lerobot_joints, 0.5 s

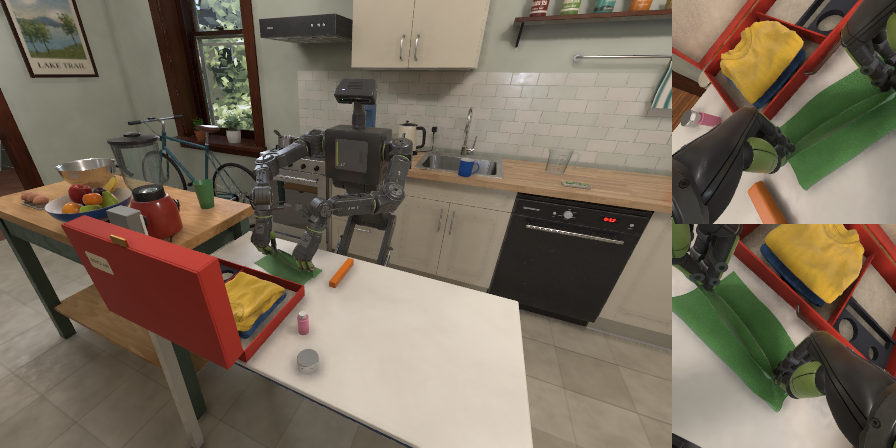R joints 78 17 -83 56 75 -75 34, 591 -101 849, -45 1 -89, 89 11 -44, 0, tips 15 41 124, 22 51 126, 4 49 126, -13 47 122, -28 49 109. L joints 69 13 -62 55 55 -74 23, 626 72 854, -27 0 -96, -93 26 26, 0, tips 14 -48 122, 22 -50 125, 4 -46 125, -12 -47 122, -28 -50 110. Torso joints 400. Base. Camera 1374 561 1469, -80 -40 -45, -45 89 1
{"right_j1.pos": 77.7, "right_j2.pos": 17.4, "right_j3.pos": -82.8, "right_j4.pos": 56.2, "right_j5.pos": 75.1, "right_j6.pos": -75.5, "right_j7.pos": 34.0, "right_grip.pos": 0, "right_thumb_x.pos": 14.7, "right_thumb_y.pos": 40.7, "right_thumb_z.pos": 124.2, "right_index_x.pos": 21.9, "right_index_y.pos": 50.6, "right_index_z.pos": 125.8, "right_middle_x.pos": 4.1, "right_middle_y.pos": 49.0, "right_middle_z.pos": 126.3, "right_ring_x.pos": -12.8, "right_ring_y.pos": 47.2, "right_ring_z.pos": 121.9, "right_little_x.pos": -27.7, "right_little_y.pos": 49.0, "right_little_z.pos": 109.2, "left_j1.pos": 68.6, "left_j2.pos": 12.6, "left_j3.pos": -62.1, "left_j4.pos": 55.3, "left_j5.pos": 55.0, "left_j6.pos": -73.9, "left_j7.pos": 22.8, "left_grip.pos": 0, "left_thumb_x.pos": 14.0, "left_thumb_y.pos": -47.6, "left_thumb_z.pos": 121.7, "left_index_x.pos": 22.0, "left_index_y.pos": -49.6, "left_index_z.pos": 125.4, "left_middle_x.pos": 3.9, "left_middle_y.pos": -46.3, "left_middle_z.pos": 125.2, "left_ring_x.pos": -12.3, "left_ring_y.pos": -46.8, "left_ring_z.pos": 121.9, "left_little_x.pos": -28.0, "left_little_y.pos": -49.5, "left_little_z.pos": 109.6, "t1.pos": 399.8, "forward.pos": 0.0, "left.pos": 0.0, "turn_left.pos": 0.0}

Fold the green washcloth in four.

{"right_j1.pos": 77.3, "right_j2.pos": 15.9, "right_j3.pos": -82.8, "right_j4.pos": 51.9, "right_j5.pos": 75.2, "right_j6.pos": -75.4, "right_j7.pos": 32.3, "right_grip.pos": 0, "right_thumb_x.pos": 22.1, "right_thumb_y.pos": 83.4, "right_thumb_z.pos": 97.3, "right_index_x.pos": 17.7, "right_index_y.pos": 24.3, "right_index_z.pos": 111.8, "right_middle_x.pos": 5.3, "right_middle_y.pos": 33.5, "right_middle_z.pos": 117.2, "right_ring_x.pos": -12.8, "right_ring_y.pos": 47.1, "right_ring_z.pos": 121.9, "right_little_x.pos": -27.5, "right_little_y.pos": 49.3, "right_little_z.pos": 109.2, "left_j1.pos": 68.3, "left_j2.pos": 11.0, "left_j3.pos": -62.1, "left_j4.pos": 51.5, "left_j5.pos": 53.6, "left_j6.pos": -68.8, "left_j7.pos": 19.9, "left_grip.pos": 0, "left_thumb_x.pos": 21.4, "left_thumb_y.pos": -82.2, "left_thumb_z.pos": 98.2, "left_index_x.pos": 17.9, "left_index_y.pos": -24.7, "left_index_z.pos": 111.7, "left_middle_x.pos": 5.0, "left_middle_y.pos": -33.7, "left_middle_z.pos": 117.1, "left_ring_x.pos": -12.4, "left_ring_y.pos": -47.0, "left_ring_z.pos": 122.0, "left_little_x.pos": -27.9, "left_little_y.pos": -49.5, "left_little_z.pos": 109.6, "t1.pos": 399.8, "forward.pos": 0.0, "left.pos": 0.1, "turn_left.pos": 0.0}
